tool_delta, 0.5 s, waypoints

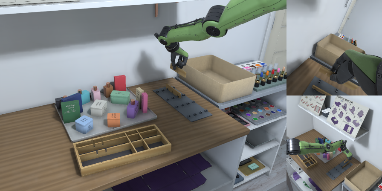R 181 517 1259, -9 99 15, 86 0 50, 0, tips 15 40 124, 22 55 125, 4 55 125, -10 40 66. Base. Camera 662, 1 48 88, 100 -2 0

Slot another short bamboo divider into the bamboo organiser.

R501496500500501499499t500505498i500497499m500497498r501500500 B496500623
